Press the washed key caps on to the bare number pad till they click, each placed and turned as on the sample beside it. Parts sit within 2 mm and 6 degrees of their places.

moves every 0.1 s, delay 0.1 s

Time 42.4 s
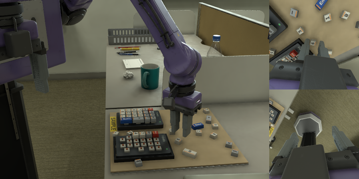C524 R447549351500600500443500418094e369480324 L531606411505600506578500437026e482487436

L500518500e508512498
L500513500e505509498
hold
L500503500500500500489
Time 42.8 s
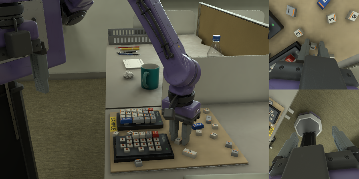C524 R447549351500600500443500418094e369480324 L531611411505600506578500438026e484490435

hold
hold
hold
L500500500
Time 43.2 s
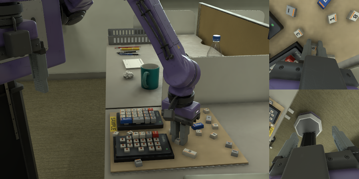C524 R447549352500600500443500418094e369480324 L531611411504600506578500438017e485491435

L500491500
L499479500500502499500
L495471498500511499500
L489470495500524500500
L481477492500542500500
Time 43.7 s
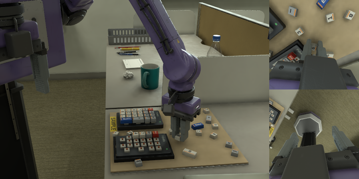C524 R447549351500600500443500418094e369480324 L530605410506600506574500433017e482484437

L475485489500556501500
L471493488501566500500
L468498487501570500500
L468499487500571500500e509492520
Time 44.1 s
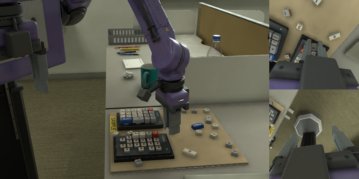C524 R447549351500600500443500418094e369480324 L522600407508600501520500402017e480478442

L467500486500572501500e514495522
L468500486500572501500e517498522
L468500486500571501500e517501519
L469501487500568500500e518504518
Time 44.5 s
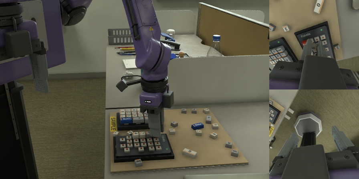C524 R447549351500600500443500418094e369480324 L511600402506600495441500419017e485477449

L471501488500563500500
L476501490500552500500
L482501493500539500500
L490501496500523500500
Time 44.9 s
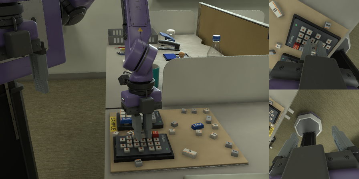C524 R447549351500600500443500418094e369480324 L502600399502600492403500476017e490479453

hold
hold
hold
L500500500
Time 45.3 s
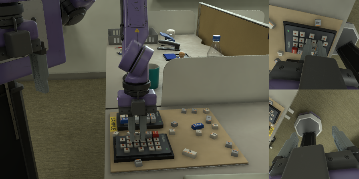C524 R447549351500600500443500418094e369480324 L500601398501600492400500490017e491480454

hold
L500503500
L499507500
L499510500
L499511500
L500509500
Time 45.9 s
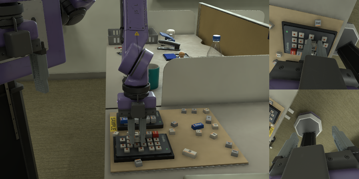C524 R447549351500600500443500418094e369480324 L500603398501600492400500490017e491481452

L500507500
L500505500
hold
L500501500500500500505
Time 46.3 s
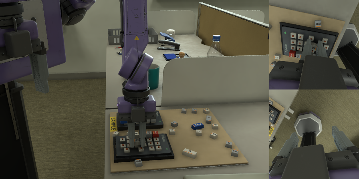C524 R447549351500600500443500418094e369480324 L500605398501600492400500490017e492482451

hold
hold
hold
L500497500503500501500
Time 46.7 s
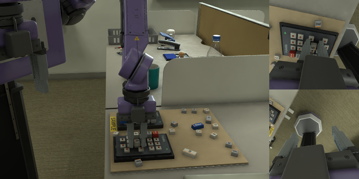C524 R447549351500600500443500418094e369480324 L500605398501600492400500490022e492482451

L500492500507500501500
L500490500508500501500
hold
hold
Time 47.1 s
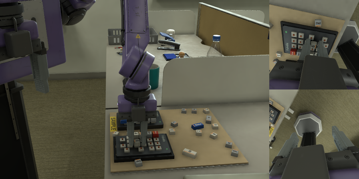C524 R447549351500600500443500418094e369480324 L500603398500600499400500490022e491482450

L500499500501500500500
hold
hold
L500500500500500500485
hold
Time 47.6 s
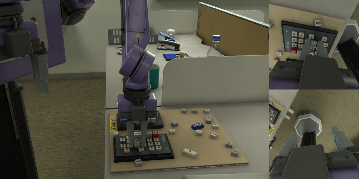C524 R447549351500600500443500418094e369480324 L500603398500600500400500490022e491482450

hold
hold
hold
L500502500
L500505500
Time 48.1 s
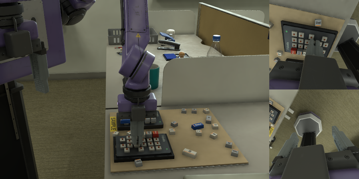C524 R447549351500600500443500418094e369480324 L500603398500600500400500490004e491482450

L500507500
L500507500
L500509500
L500511500
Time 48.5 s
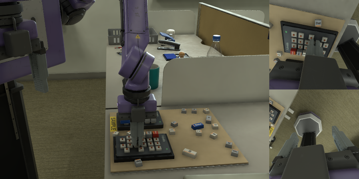C524 R447549352500600500443500418094e369480324 L500603398500600500400500490004e491483449

hold
hold
hold
L500501501
L502494500499498501500
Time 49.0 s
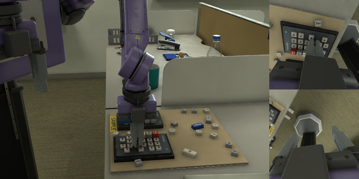C524 R447549352500600500443500418094e369480324 L500604398500600500400500490004e491483449

L512491500498491500500
L525489499497481499522
L543492498496468499500
L559497496496457499500e510510502
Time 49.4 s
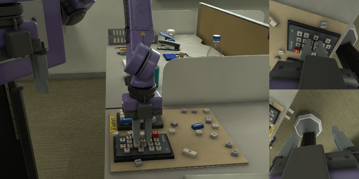C524 R447549352500600500443500418094e369480324 L506601397501600498404500473026e492482451

L570502495496450498500e512517497
L571506494497449498500
L559511496498458498500
L543515497498468498500
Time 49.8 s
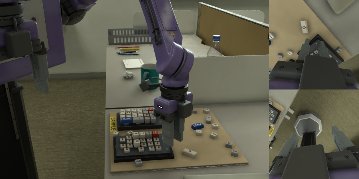C524 R447549351500600500443500418094e369480324 L529602395504600496433499426026e496489450

L524513498499482498500
L511508499
hold
hold
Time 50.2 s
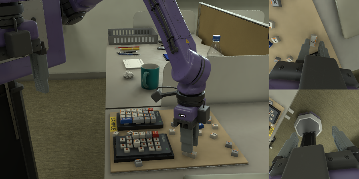C524 R447549351500600500443500418094e369480324 L535606395506600496446500416026e497493447

hold
hold
hold
L500508500
L500516501
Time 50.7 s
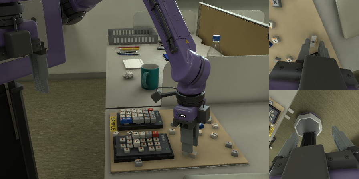C524 R447549351500600500443500418094e369480324 L535606395506600496445500416026e497493447

L500519501
L500516501
L501509500
L500504500500500500489
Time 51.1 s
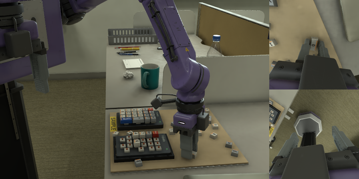C524 R447549351500600500443500418094e369480324 L535611395506600496445500416026e498496446

hold
hold
hold
L500500500
L500490500
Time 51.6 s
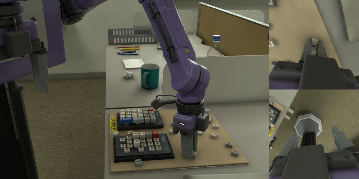C524 R447549352500600500443500418094e369480324 L535611395506600496445500416017e498497446

L498479500500501500500
L488470502500506500500
L474470506500514500500
L456477510500524500500
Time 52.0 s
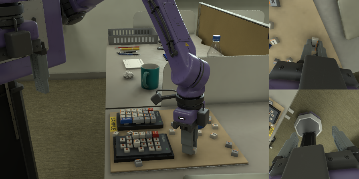C524 R447549351500600500443500418094e369480324 L533605395506600496443500418017e495490448

L442485513500533500500
L432493515500538500500
L428498516501541500500e486476513
L429500516501540500500e487481510
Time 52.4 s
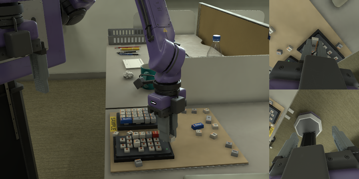C524 R447549351500600500443500418094e369480324 L515600400505600493417500444017e490479453

L434501515501537501500e487485506
L446501512500530501500e488488502
L459502509500523501500
L475502506500514501500
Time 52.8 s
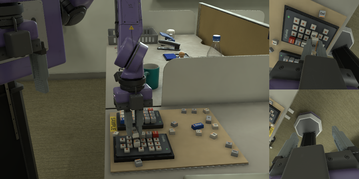C524 R447549351500600500443500418094e369480324 L494600405502600492402500481017e485474454

hold
hold
hold
L500505500
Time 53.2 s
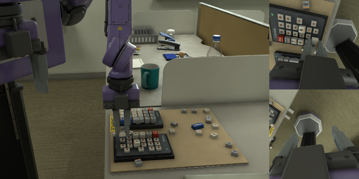C524 R447549351500600500443500418094e369480324 L489601406501600492400500490017e485474454

L499509501500501500500
L499511501
L500510501
L500508500
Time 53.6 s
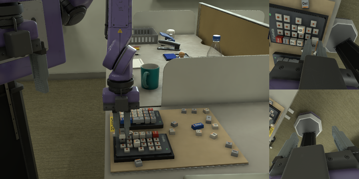C524 R447549351500600500443500418094e369480324 L489603406500600492400500491017e485476452

L500506500
hold
L500502500500500500505
hold
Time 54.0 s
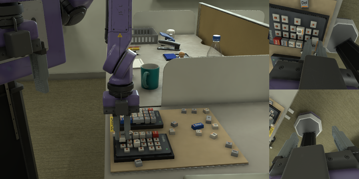C524 R447549351500600500443500418094e369480324 L489605406500600492400500491019e485476451

L500499500501500500500
L500495500505500500500
L499490500508500501500
L499491500507500501500
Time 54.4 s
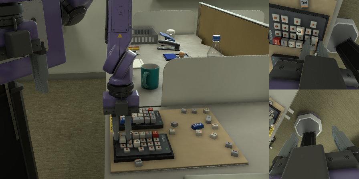C524 R447549351500600500443500418094e369480324 L489604406500600495400500491022e485476451

L500494500
hold
hold
hold
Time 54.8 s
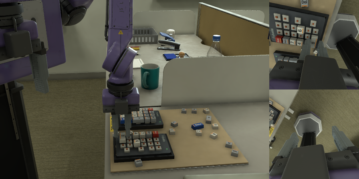C524 R447549351500600500443500418094e369480324 L489602406500600500400500491022e486476451

L500500500501500500485
hold
hold
hold
